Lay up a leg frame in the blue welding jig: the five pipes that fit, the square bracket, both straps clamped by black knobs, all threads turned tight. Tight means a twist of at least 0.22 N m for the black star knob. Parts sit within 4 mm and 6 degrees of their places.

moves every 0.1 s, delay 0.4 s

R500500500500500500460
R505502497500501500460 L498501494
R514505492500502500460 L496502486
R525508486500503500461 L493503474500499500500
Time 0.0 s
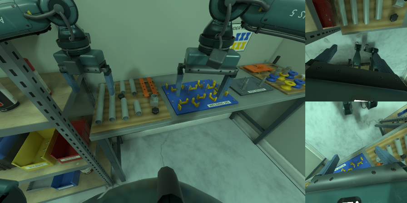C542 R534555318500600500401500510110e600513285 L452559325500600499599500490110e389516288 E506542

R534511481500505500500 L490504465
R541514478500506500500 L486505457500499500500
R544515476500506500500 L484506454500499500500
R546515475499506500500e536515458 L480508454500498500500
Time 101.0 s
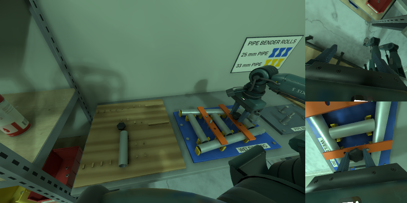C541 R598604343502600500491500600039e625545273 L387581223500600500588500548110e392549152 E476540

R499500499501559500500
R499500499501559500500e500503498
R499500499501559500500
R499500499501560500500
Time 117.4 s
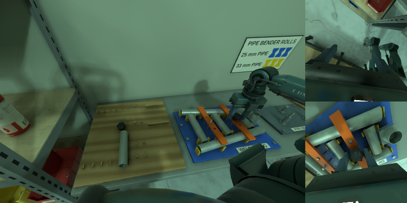C541 R598605343500600501600500502046e625546272 L387581223500600500588500548110e392549152 E476540

R500500501500441500500e500502499
R500500500499441499500
R500500500499441499500
R500500500500442500500
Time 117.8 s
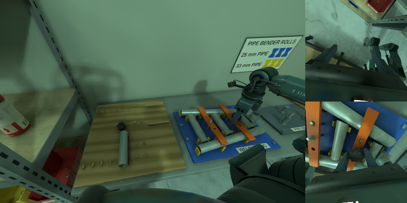C541 R598605343501600501566499575046e625546272 L386581223500600500588500548110e392549152 E476540

R500500500500442500500e500501499
R500500500500442500500
R500500500500441500500
R500500500500441499500e500499500
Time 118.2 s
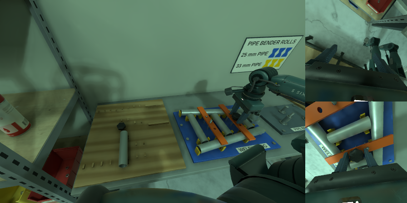C541 R598605343501600501488499599046e625546272 L387582223500600500588500548110e392549152 E476540

R500500500500441499500
R500500500499444499500
R500500500499454500500e500500500
R500500500500469500489
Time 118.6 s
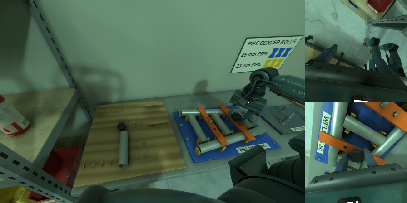C541 R598605343500600501418499558046e625545272 L387582223500600500588500548110e392549152 E476540

R501500500500493500500
R500500500500516500500
R499500500500537500500
R499500500500551500500e500503499
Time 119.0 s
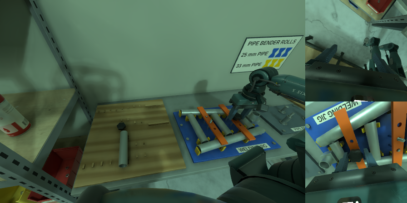C541 R598605343500600501401500489046e625545272 L387581223500600500588500548110e392549152 E476540

R499500500500557501494
R500500500500559501500
R500500500501559501500
R500500500501559501500e500503498
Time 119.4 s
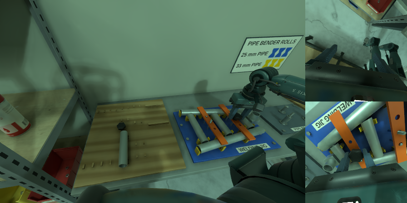C541 R598605343501600501402501519039e625545272 L386581223500600500588500548110e392549152 E476540

R500500500501558501500
R500500500501559501500
R500500500501559500500e500502499
R500500499501558500500
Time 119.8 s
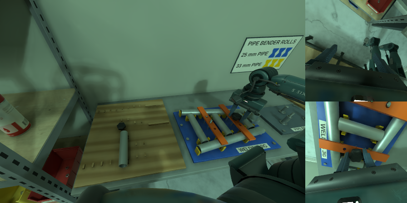C541 R598605343501600500448500586039e625545273 L387581223500600500588500548110e392549152 E476540

R500500499501558500500
R500500499501559500500
R500500499501559500500e500503498
R500500499501558500500
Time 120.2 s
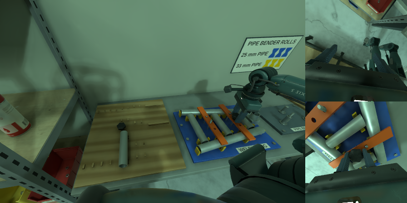C541 R598605343501600500529500596039e625546273 L387582223500600500588500548110e392549152 E476540

R500500499501559500500
R500500499501559500500
R499500499501559500500e500504498
R499500498500558500500
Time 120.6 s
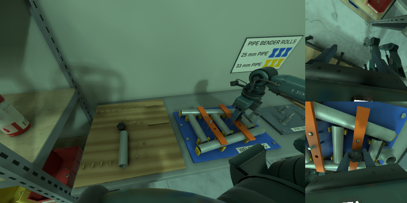C541 R598605343500600500590500543039e625546273 L386582223500600500588500548110e392549152 E476540

R499500498500558500500
R499500498500558500500
R499500499500559500500e500503499
R499500499500559501500
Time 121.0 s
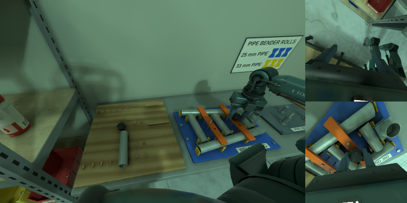C541 R598605343500600501592500461039e625546272 L386582223500600500588500548110e392549152 E476540

R499500499500559501500
R499500499501558501500
R498500499501558501500e500501499
R498500499501557501500
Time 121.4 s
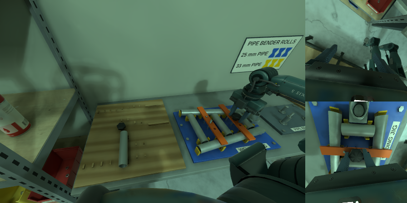C541 R598605343501600501533500406039e625547272 L386582223500600500588500548110e392549152 E476540

R498500499501546500500
R499500500501533500500
R499500500501518500500
hold
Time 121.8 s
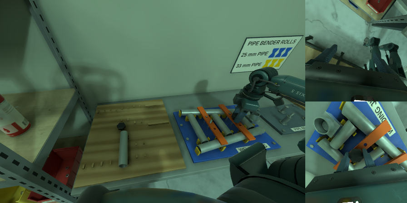C541 R598605343501600500453501412039e625546272 L386582223500600500588500548110e392549152 E476540

hold
hold
R499500500501490500510e500504498
R499500500501479500507
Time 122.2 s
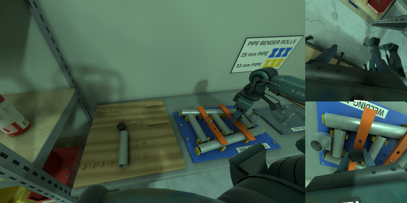C541 R598605343501600500421501438039e625546272 L386581223500600500588500548110e392549152 E476540

R499500500500463500500
R500500500500450499500
R500500500500443500500e500502499
R500500500500442500500
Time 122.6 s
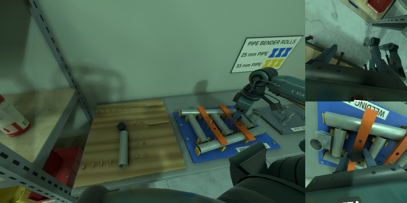C541 R598605343500600501427501432047e625547272 L386582223500600500588500548110e392549152 E476540

R501500500500442500500
R500500500500442499500
R500500500500441499500e500500500
R500500500500441500500
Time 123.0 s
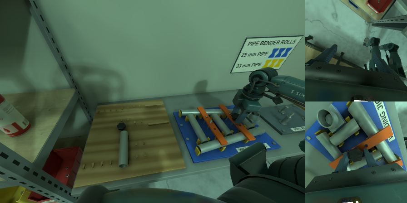C541 R598605343500600501489501401046e625547272 L387582223500600500588500548110e392549152 E476540

R500500500500441500500
R500500500500442500500e500501499
R500500500500442499500
R500500500500441499500
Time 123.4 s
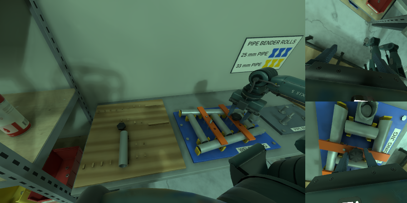C541 R598605343501600501566500425046e625546272 L387582223500600500588500548110e392549152 E476540

R500500500500441500500e500499500
R500500500499444500500
R500500500500456500500
R500500500500472500485
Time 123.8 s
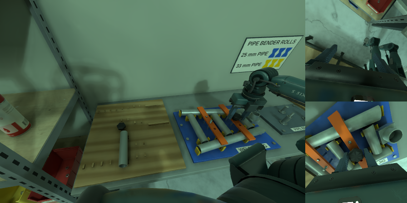C541 R598605343501600501600499498046e625546272 L386581223500600500588500548110e392549152 E476540

R500500500500495500500
R500500500500516500500e500503499
R499500499500536500500
R499500499500551500500
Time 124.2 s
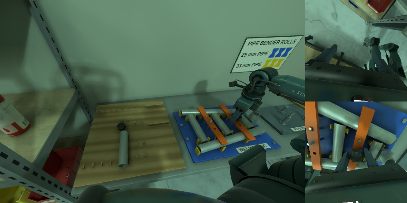C541 R598605343500600501577499564046e625545272 L387581223500600500588500548110e392549152 E476540

R499500500500558500500e500503499
R499500500500559501500
R499500500500560501500
R499500500500560501500
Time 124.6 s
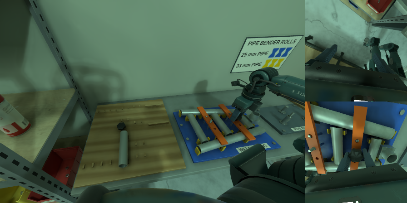C541 R598605343501600501592499539039e625546272 L386581223500600500588500548110e392549152 E476540

R499500500501559501500e500502499
R499500500501558501500
R499500499501558501500
R499500499501559501500e500503498
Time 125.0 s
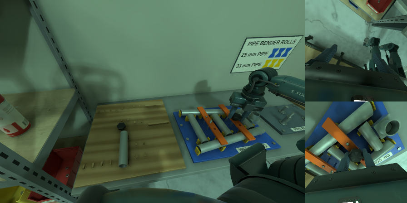C541 R598605343501600501590499457039e625546272 L386582223500600500588500548110e392549152 E476540

R499500499501559501500
R499500499501556501500
R499500499501545501500
R500500499501533501500
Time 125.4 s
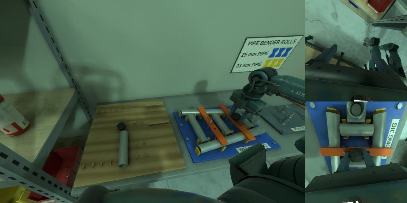C541 R598605343501600500529500404039e625546273 L387581223500600500588500548110e392549152 E476540

R500500499501519500500
hold
R500500499500503500500
hold
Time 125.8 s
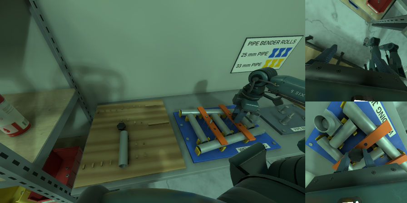C541 R598606343501600501461501408039e625546273 L386582223500600500588500548110e392549152 E476540

R500500498500502500490
hold
hold
R500500498500502500510
R500500498500502500509
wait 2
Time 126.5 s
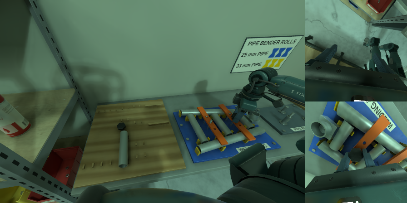C541 R598606343501600501452501412039e625546272 L386582223500600500588500548110e392549152 E476540

R500498501
R499490500
R494481500500498500503e499504502
R482478499500490500500
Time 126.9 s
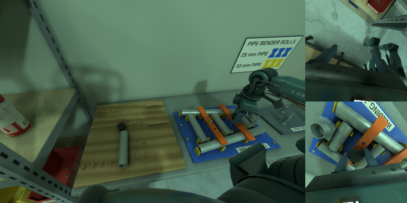C541 R598606343501600501450501413048e625546272 L387582223500600500588500548110e392549152 E476540

R468482499500480500500
R456490498499473500500
R448496498499470500500
R445499498500469500500
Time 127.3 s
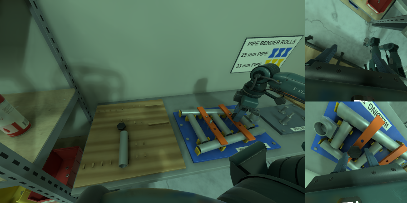C541 R596600343501600501452501412051e625547272 L386582223500600500588500548110e392549152 E476540

R445500497500469500500
R445500497500468501500
R446501497499468501500
R445500498500468501500
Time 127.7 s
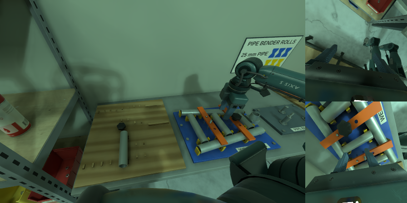C541 R577597342501600501489501401051e623544280 L387582223500600500588500548110e392549152 E476540

R445500498500469500500e471485539
R445500498500469500500
R446499498500469500500
R446500498499469501500
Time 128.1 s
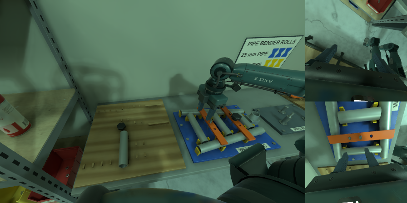C541 R554597341500600500534500406051e617539294 L387582223500600500588500548110e392549152 E476540

R445500498500469501500
R445500498500469501500e453491530
R445499498500468501500e452491526
R446500498500468500500
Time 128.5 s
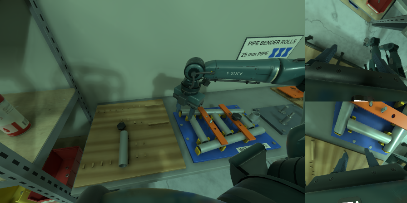C541 R531596340500600500572500431051e603533311 L387581223500600500588500548110e392549152 E476540

R446501498500469500500
R445501499500469501500
R445502498500469501500
R446505498500473501500
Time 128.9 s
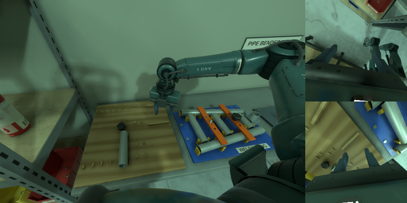C541 R508596339500600500595500470051e584529323 L387581223500600500588500548110e392549152 E476540

R447508498500478500500
R451512498500487500500
R457514498
R467513499
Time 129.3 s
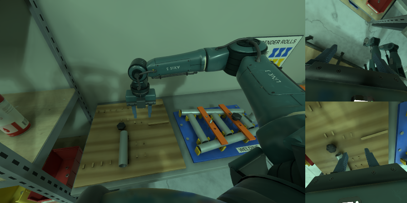C541 R485597338500600499599500514051e562529330 L387581223500600500588500548110e392549152 E476540

R477510500
R488505500
hold
hold
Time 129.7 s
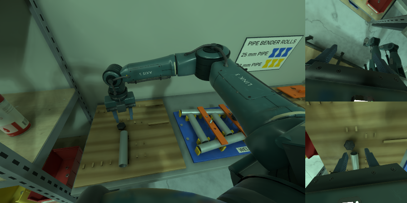C541 R466602337501600499595499530051e542533331 L387581223500600500588500548110e392549152 E476540

hold
hold
hold
R501500501
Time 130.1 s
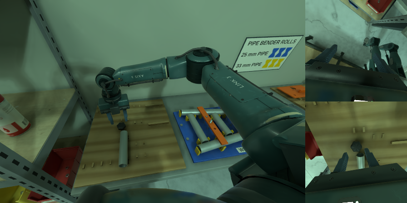C541 R461604337500600499596500530051e535535330 L387581223500600500588500548110e392549152 E476540

hold
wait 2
R500508502501499500500e498501500
R499516503e498503499
R499523502500499501500 Le500501500
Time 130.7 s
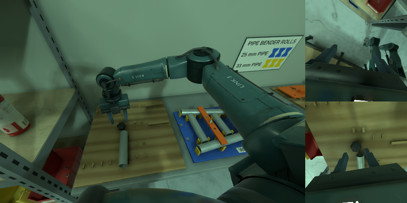C541 R462604337500600499596500530051e536535331 L387581223500600500588500548110e392549152 E476540

R500524501
R500521501
R500520500
R500510500
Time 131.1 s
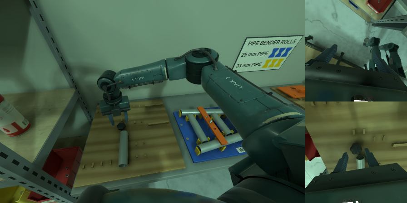C541 R461607338500600500595500530051e535535330 L387581223500600500588500548110e392548152 E476540

hold
hold
R500500500500500500480
hold
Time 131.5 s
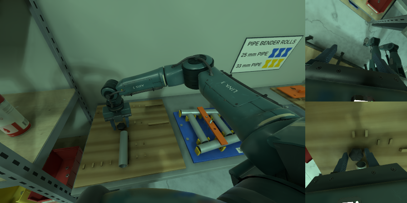C541 R461617338500600500595500531051e534540330 L387582223500600500588500548110e392550152 E476540

hold
hold
R500499500
R500493500
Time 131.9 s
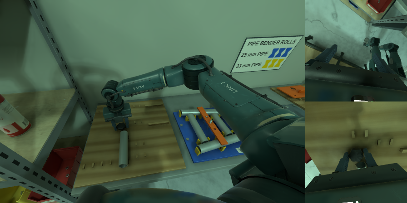C541 R462617338499600500595501531040e534540330 L387582223500600500588500548110e392550152 E476540

R500485500
R500478500
R500476500
R499479500
R500485500
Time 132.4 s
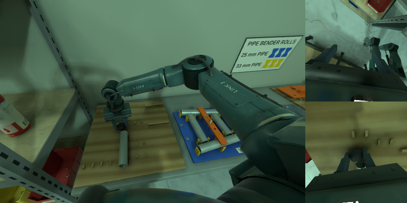C541 R462616338500600500595500531039e534540330 L387582223500600500588500548110e392550152 E476540

R500491500
hold
hold
hold
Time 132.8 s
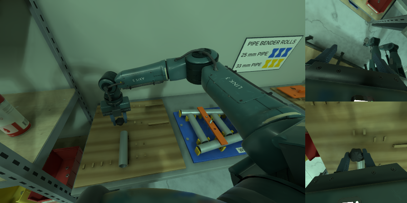C541 R462607338499600500595501531039e535536330 L387582223500600500588500548110e392550152 E476540

hold
hold
R499501500
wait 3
R506492500
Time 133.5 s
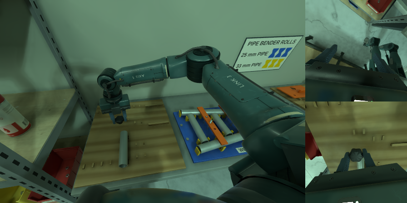C541 R462605338499600500595501531039e535534330 L387582223500600500588500548110e392550152 E476540

R514483500500499500500
R524477500500495500500
R532478500500488500500
R538485500500479500500
R541492499500471499500
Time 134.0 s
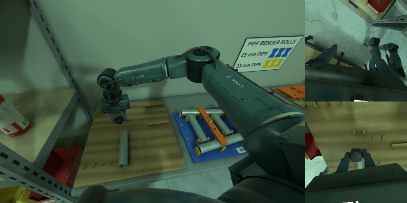C541 R462605338500600500595500531039e536534330 L387582223500600500588500548110e392550152 E476540

R543497499500466499500
R545499500500465500500
R546501500499466500500
R545501500499466500500
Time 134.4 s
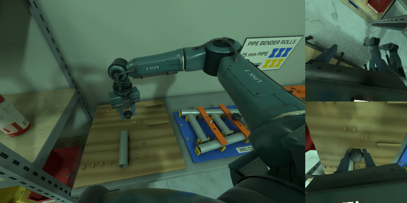C541 R474596338499600500589501546039e549529331 L387582223500600500588500548110e392550152 E476540

R544501499500466499500
R545501499500466500500
R545501499500466500500
R545501500500465500500
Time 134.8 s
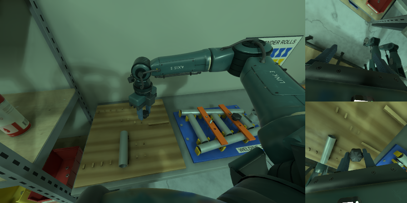C541 R493596338499600500557500582039e568530329 L386582223500600500588500548110e392550152 E476540

R545501500500465499500
R545500500500465499500
R545500500500465500500
R545501500500466500500
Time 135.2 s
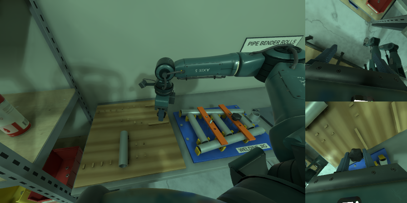C541 R512596338499600500512500599039e586532323 L386582223500600500588500548110e392550152 E476540

R545502499500466500500
R545501499500465499500
R545501500500465499500
R544501500500466499500
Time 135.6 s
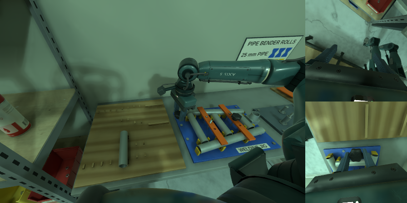C541 R531596338500600500462500593039e602535312 L387582223500600500588500548110e392550152 E476540

R541501500500468500500
R537500500500471500500
R529500500500477500500
R520501500500484499500
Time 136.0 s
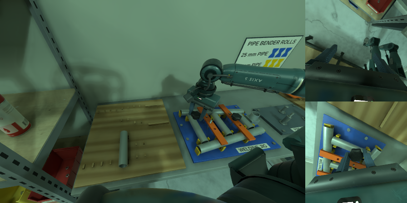C541 R549597338500600501423500564039e614539298 L387582223500600500588500548110e392550152 E476540

R511501500500491499500
hold
hold
hold
